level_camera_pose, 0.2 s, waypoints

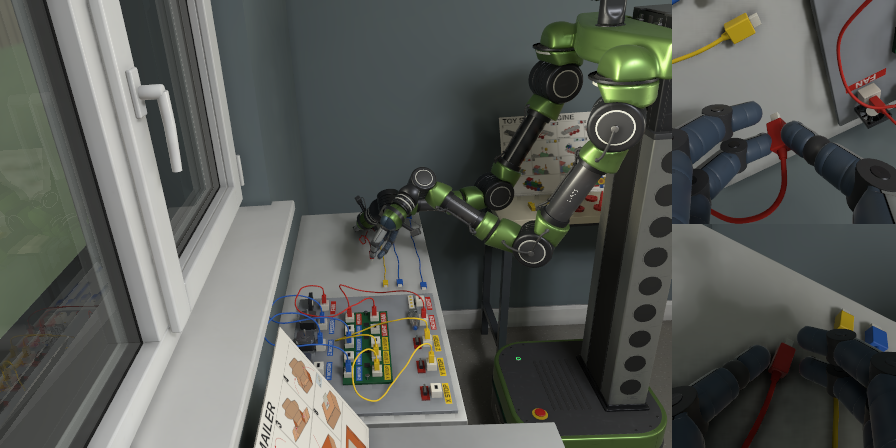R 44 856 1766, -3 50 87, 87 -41 27, 18, tips 0 -18 146, 12 17 146, -12 17 146. L 50 769 1382, -50 86 -9, -44 -34 -83, 8, tips 0 7 144, 12 -23 147, -12 -13 146. Base. Camera 877, -3 44 90, 100 8 0
R511714692497550587587459527018t500500500i500500500m500500500 L512692596450586491456466417008t500500500i500500500m500500500 B500500500

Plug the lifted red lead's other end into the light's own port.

R511715692497550587587459526019 L512692596450586491456466417000t500485492m500524488
